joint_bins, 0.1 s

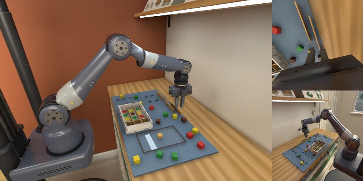R joints -4 56 51 0 73 -83, 658 37 69, 0 0 -100, 100 -5 0, 20. Torso joints 498. Base. Camera 250 -600 509, 23 88 -42, 96 -27 -5

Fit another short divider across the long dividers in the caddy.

128 129 128 128 126 128 46 128 128 128 128
